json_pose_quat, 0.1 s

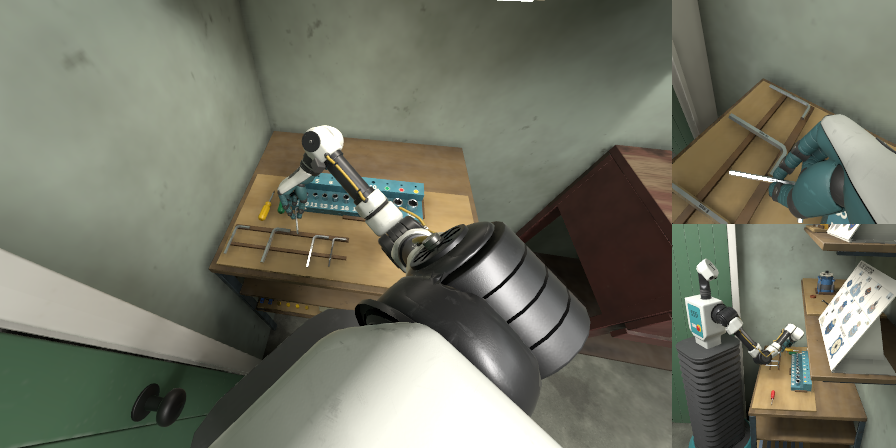R 433 -253 93, -33 23 -91, 65 75 -5, 0, tips 15 38 125, 16 55 126, 6 43 68, -10 41 60, -21 40 55. Base. Head -43 55. Camera 44 -53 658, 42 -38 -82, -68 -74 0
{"arm": {"position": [0.433, -0.253, 0.093], "rotation": [0.201, -0.347, -0.915, -0.050], "gripper": 0.000, "thumb": [0.015, 0.038, 0.125], "index": [0.016, 0.055, 0.126], "middle": [0.006, 0.043, 0.068], "ring": [-0.010, 0.041, 0.060], "little": [-0.021, 0.040, 0.055]}, "base": [0.000, 0.000, 0.000], "head": [-0.745, 0.966]}

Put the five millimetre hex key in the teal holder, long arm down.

{"arm": {"position": [0.446, -0.274, 0.104], "rotation": [0.147, -0.292, -0.943, -0.053], "thumb": [0.017, 0.043, 0.123], "index": [0.017, 0.050, 0.124], "ring": [-0.010, 0.040, 0.060]}, "head": [-0.744, 0.964]}
